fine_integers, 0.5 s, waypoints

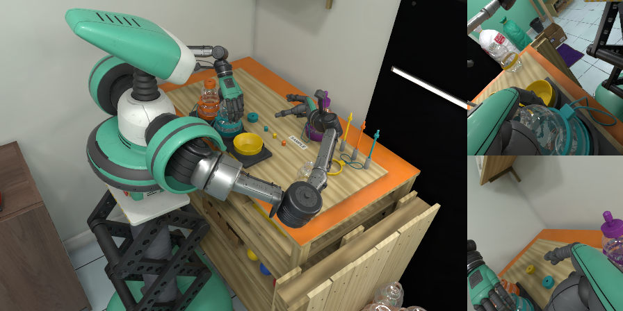R 508 -44 1080, -46 82 -33, 87 49 0, 96, tips 15 -13 123, 24 105 125, 7 106 125, -10 41 66, -21 39 59. L 397 147 983, -2 0 -100, 18 98 -1, 79, tips 15 0 125, 21 -93 125, 4 -96 125, -13 -92 121, -28 -91 108. Base. Camera -295 -858 1848, 44 61 -66, 82 -57 2
50823,-4417,108024,-9989,-17055,-7125,9600,1530,-1261,12285,2351,10476,12465,664,10615,12522,-961,4050,6560,-2099,3942,5944,39733,14679,98309,-2864,-31082,94,7899,1509,-41,12455,2083,-9283,12523,420,-9597,12509,-1258,-9164,12134,-2750,-9132,10848,0,0,0

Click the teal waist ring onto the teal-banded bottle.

50844,-4420,108009,-9990,-17051,-7122,9577,1518,-1285,12292,2359,10570,12457,663,10613,12520,-973,4031,6509,-2146,3962,5912,39742,14690,98200,-2862,-31077,76,8514,1476,308,12518,2094,-9652,12551,405,-9901,12552,-1269,-9470,12176,-2750,-9438,10746,4,-4,-1
